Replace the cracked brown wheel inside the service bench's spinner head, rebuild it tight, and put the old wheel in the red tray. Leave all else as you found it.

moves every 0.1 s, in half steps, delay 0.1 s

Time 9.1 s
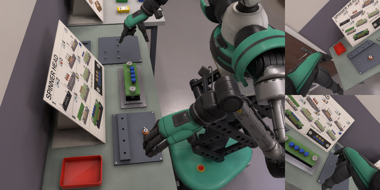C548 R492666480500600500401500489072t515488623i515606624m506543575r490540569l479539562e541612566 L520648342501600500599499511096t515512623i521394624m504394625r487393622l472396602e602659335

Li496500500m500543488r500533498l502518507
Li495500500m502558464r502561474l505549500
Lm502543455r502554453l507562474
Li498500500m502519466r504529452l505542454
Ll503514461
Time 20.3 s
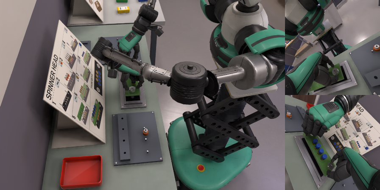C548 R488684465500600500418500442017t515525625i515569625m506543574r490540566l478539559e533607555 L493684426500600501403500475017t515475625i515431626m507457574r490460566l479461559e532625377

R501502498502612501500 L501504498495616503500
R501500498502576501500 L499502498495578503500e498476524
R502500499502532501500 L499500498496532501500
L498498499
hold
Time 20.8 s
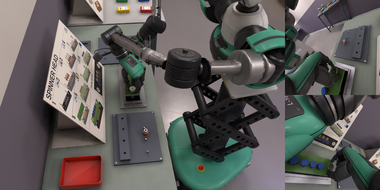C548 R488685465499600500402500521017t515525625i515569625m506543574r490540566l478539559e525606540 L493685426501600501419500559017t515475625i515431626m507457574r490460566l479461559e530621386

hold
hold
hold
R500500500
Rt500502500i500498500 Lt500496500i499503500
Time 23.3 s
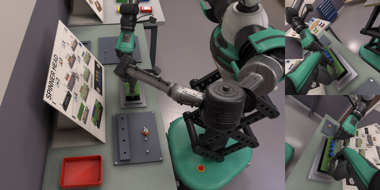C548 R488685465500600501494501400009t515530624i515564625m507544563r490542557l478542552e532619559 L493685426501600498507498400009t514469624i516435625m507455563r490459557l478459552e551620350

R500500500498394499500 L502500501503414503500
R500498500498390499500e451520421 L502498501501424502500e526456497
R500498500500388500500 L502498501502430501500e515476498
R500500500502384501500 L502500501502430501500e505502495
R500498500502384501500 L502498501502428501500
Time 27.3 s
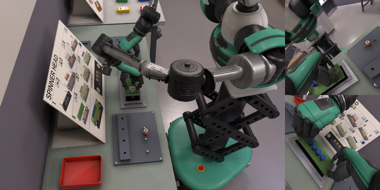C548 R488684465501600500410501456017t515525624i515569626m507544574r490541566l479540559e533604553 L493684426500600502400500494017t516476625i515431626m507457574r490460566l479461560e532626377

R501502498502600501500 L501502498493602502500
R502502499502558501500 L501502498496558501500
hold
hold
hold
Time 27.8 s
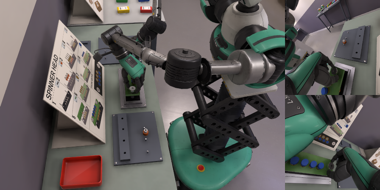C548 R488685465499600500402500521017t515525624i515569626m507544574r490541566l479540559e526603538 L493685426500600500419500559017t516476625i515431626m507457574r490460566l479461560e530621385

L500498500
hold
L500498500500502500500
R500498500
hold
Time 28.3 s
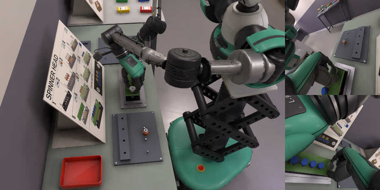C548 R488685465500600500402500521017t515525624i515569626m507544574r490541566l479540559e526603538 L493685426500600500419500559017t516476625i515431626m507457574r490460566l479461560e530621386

hold
R500500500500498500500t500502500i500498500 L501500498500496500500t499497500i500503500
R500500500500494500500t500505500i500495500 L501500498500492500500t499493500i500507500
R500500500500490500500t500505500i500495500 L500500500500490500500
R500498500500490500500t500505500i500494500 L500500500500490500500t500499500
R502498501500488500500t500504499i500495499 L502500501500488500500t501491497i502510497l500500499
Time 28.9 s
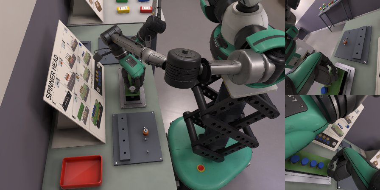C548 R488685465500600500401500517013t515527625i515566626m507544574r490541566l479540559e526603539 L493685426500600500417500556012t515472625i515434626m507457574r490460566l479461560e530622385

R502500501500486500500t501512496i502488496m500500497r500500497l500500498 L502500501500486500500t502483495i503518494m500500497r500500497l500500497e500496500
R500500500500484500500t502520493i504480492 L500500500500484500500t503476492i504523491l501500497
R500500500500476500500t502520493i504479492m500500497l500500497 L500498500500476500500t503477492i503521492m500500497r500500497
R500498500500444500500t501521493m500500497r499500497e523506547 L500498500502442501500t503477492i503522492m500500497r500500497l501499497
R501498498500410500500m500500497l501500498 L500500500502406501500t503483495i503515495m500500497
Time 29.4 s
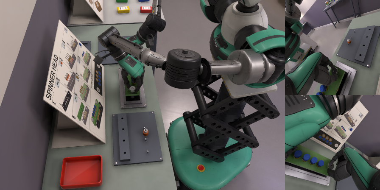C548 R488685465500600500400500502009t516529624i516564625m507544571r491541564l479540557e527604543 L493685426500600500410500543010t514471624i515437625m507456571r490460563l479461557e530622385

R502498499498400499500m500500497r500500497l501501498 L501500498502386501500t503486496i502514496m500500497r500500497l500500498e517508443
R502498501498406499500m500500497r500500497l500501498e530532560 L501498498502384501500t503484495i502516495m500500497r500500497l500500498
R502498501500416500500 L501498498502384501500t504481494i503518494m500500497l500500498
R500498500498426499500t502520494m500500497r500501497l500500498 L501498498502382501500t504479493i503520493m500500497r499499498l500499498e547496411
R500498500498430499500 L501498498502382501500t505477492i504522492m500500497
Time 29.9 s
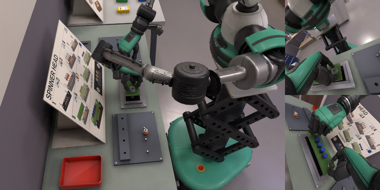C548 R488685465500600501429501430009t515530624i517564625m507544567r490541559l479541554e534609557 L493685426500600499413499451010t514471624i515437626m507456566r491460559l479460553e535624370

R500498500498428499500m500500497r500501498l500501498 L501498498503382503500m500499498r500499499l500499499e567486410
R502500501500424500500 L501498498503384503500r500499499l500499499
R502500501500418500500 L502498499503388503500t505478493e569470436
R500500500500408500500t502520493m500501499r500501499l500500499 L502498499504396501500
R500498500500400500500 L502498499502404501500r500499499e548450474
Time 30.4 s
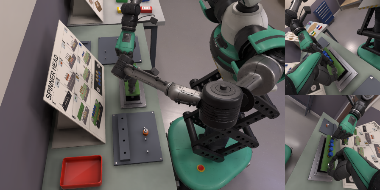C548 R488685465500600500480500402009t515530624i516564625m507544563r490542557l478542552e532619558 L493685426501600499489499401009t514470624i516436626m507455563r490459557l478459552e551619350

R500498500500394500500 L502500499501416502500
R502498501500390500500e451520421 L502498499501424502500e525452498
R502500501500390500500 L504498499501430502500e517474498
R500498500500390500500 L504500501499434502500e505500497
R500498500502388501500e467498398 L504500501500432500500e497516495
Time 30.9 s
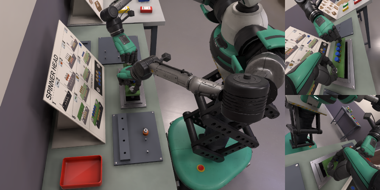C548 R488685465499600500574500433010t516530624i516564625m507545563r490542556l478541551e521626541 L493685426501600500568500426009t514470624i516436626m507455563r490458556l478459551e560609346

R500500500502384501500e475492398 L502498501500426500500
R499498502502382501500 L502498501499414502500t506478493r499499500l500499500
R499498502502384501500e492490423 L502498501499402502500
R499498502503384503500 L501498502501392502500
R499498502503386503500e501474457 L501498502499390502500
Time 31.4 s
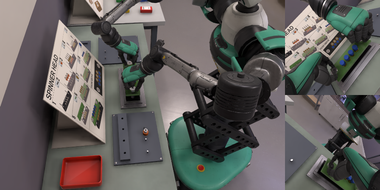C548 R488685465501600498595500530010t516530624i516564625m507545563r490542556l478541551e515626518 L494685426501600501599499490010t515470624i516436626m507455563r490457556l478458551e555609350

R499498502501420502500 L501498502499422502500
R499498502501466502500 L501498502498466501500
hold
hold
hold
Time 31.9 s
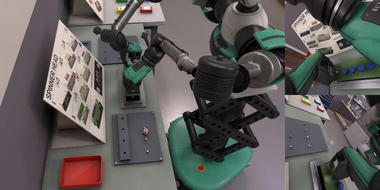C548 R488685465500600500565500576010t516530624i516564625m507545563r490542556l478541551e515622513 L494685426500600501590500544010t515471624i516437626m507455563r489457556l478458551e545608361

hold
hold
R499496502
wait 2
R499496502500506500500t501517495i502482494 L499498502500506500500t505481494i502518494
R499496502500518500500t500507498i500492498 L499498502500518500500t502492498i501508498
R499496502500556500500t501500500i500501500e500496506 L499496502500556500500t500501500i500499500
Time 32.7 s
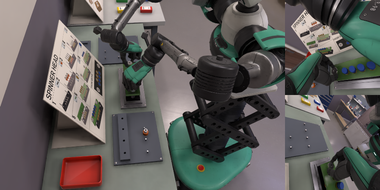C548 R488685465500600500566500575010t516530624i516564625m507545563r490542556l478541551e515622513 L494685426500600500591500542010t516471624i516437626m507455563r489457556l478458551e545608361

R500494500500594500500t501499500e503492521 L502496501498594499500
R502492501500616500500t501499500i501502500 L502494501498608499500t499502500i500499500
R502494501498620499500t501498500i501501500 L502494499498602499500t499502500i500499500e553518448
R499496502498620499500i500502500 L500496500500590500500t500504500i501497500
R501496502498620499500t500498500i500501500m500500501 L500496500500580500500i501498499
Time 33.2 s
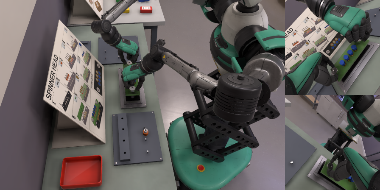C548 R488684465499600501599500516013t516528624i516567625m507545563r490542556l478541551e516623522 L494685426501600499597499478013t516473625i516433626m507455563r489457556l478458551e557611348

R502496501498622499500m500499503r500499502l500499501e532494606 L500496500500576500500
R502496499498622499500i499500500m500499505r500500503l500500503 L500496500501574498500i499500500m500501505r500502503l500502503
R502498499498620499500t499499500m500500506r500499503l500499503e550482600 L500498500501576498500t500499500m500500506r501503504l500501503
R502500501498618499500m499500506r500499507l501499506 L501500498501580498500i499500500m499500506r500502506l500501504
R500498500498610501500m499500505e552464570 L500500500501590498500t499499500m499500506
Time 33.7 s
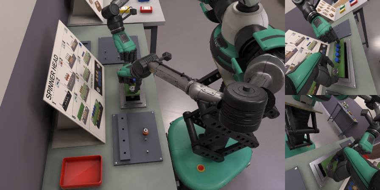C548 R488683465500600502551501414016t516526624i516568626m507544568r490542559l478541553e524621547 L494684426500600499553499415017t516476625i516431626m507456567r490459559l478459553e559616344

R502498499498602501500m500500502l501499504 L500498500501600498500m500500502r500500503l501502504
R502500499498592501500m500500502r500500502e539438523 L500500500501610498500m500500502r500500502e439526552
R502500499498582501500m500500502 L500500500500614500500m500500502r500500502l501501503
R502498499498570501500l500500501 L499500502498610499500r500500502
R502500499499564502500e515434475 L502504501496604499500m500500502r500500502e437510580
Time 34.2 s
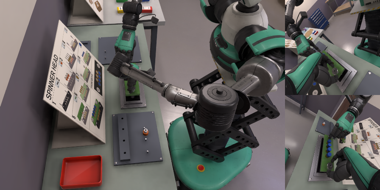C548 R488683465500600501465501406016t515525624i516568626m506544573r490541565l479539559e535607557 L493683426500600500466500406017t515475625i516431625m506456572r490460564l479461558e546625354

R502502499500562500500m500500501e505464481 L500502500496604499500
R502502499500566500500e494502492 L500502500496608499500
R502502501500576500500e480536499 L499504502496612499500
R498500501499592502500e467542485 L499504502496616501500
R498500499499606502500 L500502500496618501500e479472569
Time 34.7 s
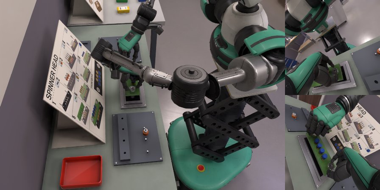C548 R488684465501600500418501443016t515525624i516568626m506544574r490541566l479539560e535603554 L493684426500600501403500475017t515475625i516431625m506456574r490460566l479461559e533627374

R501504498500614500500 L501504498496620501500e487466555
R501502498502598501500 L501502496496600501500
R502500499502554501500 L501500496496554501500
hold
hold
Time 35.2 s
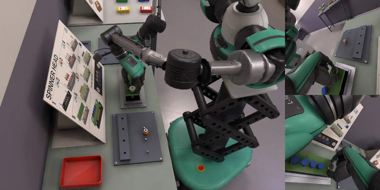C548 R488684465500600499402500520016t515525624i516568626m506544574r490541566l479539560e526604539 L493685426501600501419500558017t515475625i516431625m506456574r490460566l479461559e530622385

L499500502498500501500
hold
R501500498
hold
hold
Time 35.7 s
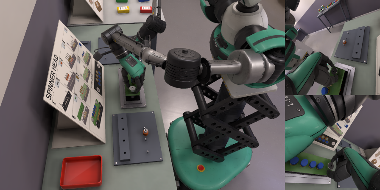C548 R488684465500600500402500521016t515525624i516568626m506544574r490541566l479539560e525604539 L493685426500600500419500559017t515475625i516431625m506456574r490460566l479461559e530621386

hold
R499500502500494500500t500502500i500497500 L502498501500494500500t500497500i499502500
R500500500502488501500t500505500i500495500 L500498500500488500500t500494500i499505500
R502500501500486500500i500494500 L500500500500486500500i500505500
R502500501500486500500t499501500i499499500 L500500500500486500500t501500500i500506500
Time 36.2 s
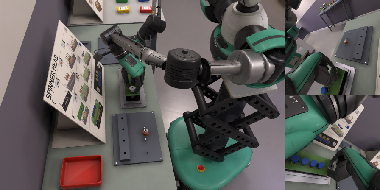C548 R488684465500600500401500516013t515527624i516566626m506544574r490541566l479539560e526604539 L493685426500600500416500554013t515472625i515433626m506456574r490460566l479461559e530622385

R500500500500484500500t500507498i501491497m500500499l500500499 L501500498500484500500t501495499i501505499
R500500500500476500500t501514495i503483494m500500497r500500497l500500497 L501500498502476501500t502487496i502512496m500500498r500499498l500500498e502498494
R500500500500442500500t502521493i504478492l501500497e523508547 L500500500502442501500t502478493i503519493m500500497r500500497
R502500501500410500500m500500497 L500500500502406501500t503477492i503520493m500500497r500500497l501500497
R502498501500400500500t501520494m500500497r499500497l501501498e539516570 L502500501502386501500m500500497r500500497e517512443
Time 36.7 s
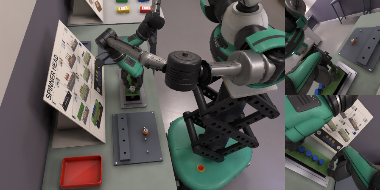C548 R488685465500600501402500482010t516529624i516564625m506544572r491541563l479539557e528605546 L493685426500600500403500523009t514471624i515436625m506456572r490460564l478461558e530622384

R502498501498404499500m500500497l500500498 L500498500502382501500m500500497r500500497l501499498
R502498501498414499500m500500497r500500497l500500498e520530541 L501498498502384501500t504479493m500500497r500500497l501499498e536500419
R502498501498424499500m500500497r500501497l500500498 L501498498502384501500i503520493m500500497r500500497l500500498
R500498500498428499500 L502498499502382501500m500500497l500500498e558490408
R500498500498428499500m500500497r500501497l500501498 L502498499503382503500m500500497r500499497l500500498
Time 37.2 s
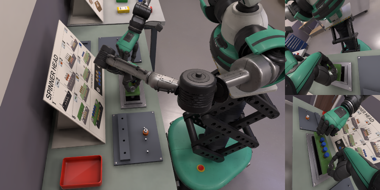C548 R488685465500600501443501418009t516530624i517564625m506544567r490541559l479540554e535611559 L493685426500600498432499427009t514470624i515436625m507456567r490460560l479460554e538624366

R500498500498424499500 L501498498503384503500e571480420
R500500500500420500500 L501498498503388503500m500500497l500499498
R500500500500410500500m500501498r500501499l500501499 L501498498503396503500e563462451
R500498500500400500500 L502498499503404503500m500499498r500499499
R500498500498394499500e454530438 L502498499501414502500
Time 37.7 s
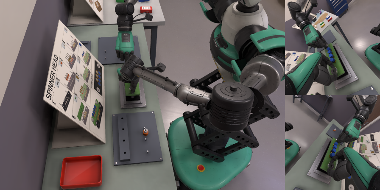C548 R488685465500600501514501401010t516530624i517564625m506545563r490542556l478541552e530621557 L494685426501600499525499403009t514470624i515436625m507456563r490459557l478459551e554618348

R500500500498390499500 L502498501501424502500e524460496
R500498500500386500500 L502498501501430502500t504480493r499499499l500499500e515476498
R500498500502384501500 L502498499500430500500e505502495
R500500500502384501500e468496396 L502498499500428500500
R500498500501384502500 L500498500499424502500
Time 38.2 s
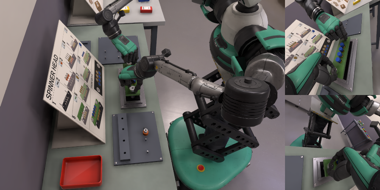C548 R488685465500600499591499459010t516530624i517564625m506545563r490542556l478541551e519627536 L494685426502600500580499440009t514470624i515436625m507455562r490457556l478458551e560611346

R500498500501382502500e485488409 L502498501501414502500
R500498500503382503500 L502498501501400502500
R500498500503382503500e498472437 L500498500502390501500
R499498502503388503500 L499498502502392501500
R499498502503426503500 L501498502499426502500
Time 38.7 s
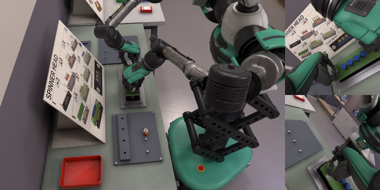C548 R488684465501600499580500559010t517529624i517564625m506545563r490542556l478541551e515624515 L494685426501600501598499522009t515470624i515436625m507455562r490457556l478458551e551608354

R499498502501470502500 L501498502498468499500
R500498500501492502500
hold
hold
hold
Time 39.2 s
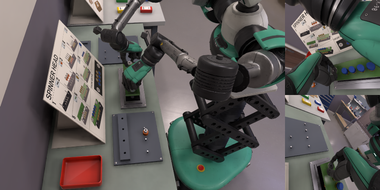C548 R488684465500600500564500577010t517529624i517564625m506545563r490542556l478541551e515622513 L494685426500600500590500544009t514470624i515436625m507455562r490457556l478458551e545607361

R499498502
hold
L502496501
Lt505479493
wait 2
R500498500500506500500t500511497i501489497e501496498 L500496500500506500500t502488497i502511497
R500498500500520500500t500501500i500499500e502494501 L500496500500518500500t499499500i500501500
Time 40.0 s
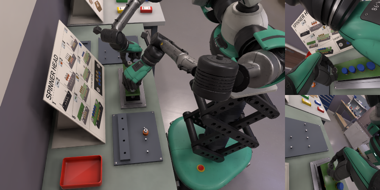C548 R488684465500600500564500577010t516529624i517564625m506545563r490542556l478541551e515622513 L494685426500600500590499544010t516470624i515436625m507455562r490457556l478458551e545607361

R500496500500558500500t500499500i500501500 L499496502500556500500t499501500i500499500e533500461
R502494501500596500500t500499500i500501500 L502494501498594499500t499501500i500499500
R502494501500614500500t500498500i500501500 L502494501498608501500t499501499i500499499e565516428
R500496500500618500500i500501500e508506570 L502496499498604499500t500502500i500498500
R499496502498620499500 L502496501500592500500t500502500i500498500
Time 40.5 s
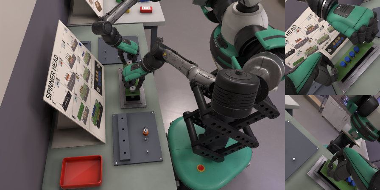C548 R488684465500600500597500526014t516527624i516566626m506545563r490542556l478541551e515624518 L494684426501600499599499488013t515472624i515434625m507455562r490457556l478458551e555609350

R501496502498620499500e521500599 L500494500500582500500m500500501r500500501
R501498502498620499500e532494606 L500498500500576500500t500501500m500501504r500500503l501502502
R502496501498620501500t500499500m500499504r500499502l500499501 L498498499502574499500m500501506r500501503l500501502
R502496501498618501500i500501500m500499506e550480600 L501498498501576498500m500500506r501503504l501502505
R502498501498616501500i499501500l500499501 L501498498501580498500m500500506r500502506l500500504
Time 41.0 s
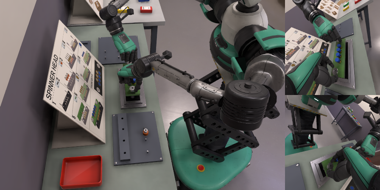C548 R488683465500600501560501420015t516526624i516567626m506544565r490542557l478541552e521623542 L494683426500600499559499419015t515474624i515431625m507456567r490458559l478459553e560613345

R502498501498610501500m500500505r500499506l501499505e552466570 L500500500501590498500m500500505l500501503
R502500499498602501500m500500502 L500502500501598498500t501501500m500501504l500500502
R502500499498592501500t499499500m500500502l501499503e537442524 L499500502501608498500m499500502r500500502e440532548
R502500499498582501500m500500502r500500502l500500502 L499498502500614500500t500501500r500500502l501500502
R502500499498572501500r500500502l500500502 L501500502498614499500m500500501e432514577
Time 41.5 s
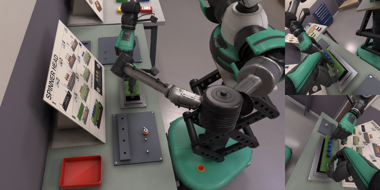C548 R488683465500600501471501404016t515525624i515569626m506544571r490541564l479539557e533613558 L493683426500600500476500403016t515475624i515431625m506457574r490460565l478460558e550624350

R502502499500564500500m500500502e511444480 L502504501496610499500
R502500501502564501500m500500502r500500502l500500502e503476488 L500502500496608499500
R502502501502570501500e490514497 L500502500496612499500
R500502500500582500500e478538498 L499504502496616499500
R498500499499596502500m500500501 L499504502496618501500e468488581
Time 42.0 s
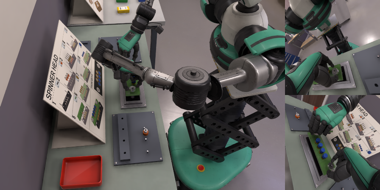C548 R488684465501600501426501433017t515525624i515569626m507543573r490540566l478539560e535603555 L493683426499600501409500459016t515475624i515431625m507457574r490460566l479460559e535626370

R498502499499608502500 L500504500496620501500e479470569
R501502498501616502500 L501504496496620501500e489468551
R502502499502590501500 L501502496496590501500
R502500499502544501500 L501500498496544501500
hold
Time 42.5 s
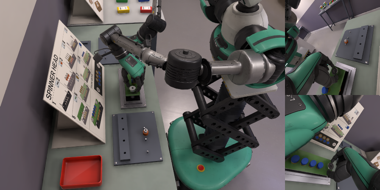C548 R488684465500600500402500520017t515524624i515569626m507543574r490540566l478539560e526604540 L494685426500600502418499558016t515475624i515431625m507457574r490460566l479460559e530621385

hold
hold
hold
hold
hold
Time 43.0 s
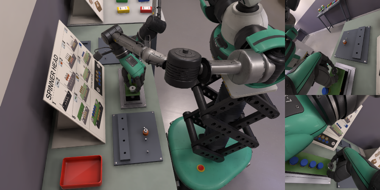C548 R488684465500600500402500521017t515524624i515569626m507543574r490540566l478539560e525604539 L494685426500600500419500559016t515475624i515431625m507457574r490460566l479460559e530621385

hold
R501500498
hold
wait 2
R502500501500496500500t500503500i499496500 L500500500500496500500t500497500i500503500
R502500501500492500500t500505500i500494500 L500500500500492500500t500496500i500505500
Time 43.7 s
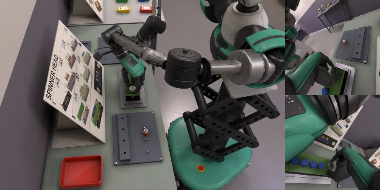C548 R488684465500600500402500521017t515524624i515569626m507543574r490540566l478539560e525604538 L493685426500600500419500559016t515475624i515431625m507457574r490460566l479460559e530621385

R500500500500492500500t500505500i500494500 L500500500500492500500t500496500i500505500
R500500500500490500500t500504500i500498499 L500498500500490500500t500496500i500505500
R502500501500488500500i501494498 L500498500500488500500i500504499
R502500501500486500500t501511497i502486496m500500498r500500498l501500498 L500500500500486500500t501489497i501512496m500500498r500499498l500500499
R500498500500484500500t502518494i504478493m500500497r500500497 L500500500500484500500t503481494i503519493m500500497r500500497l500500497
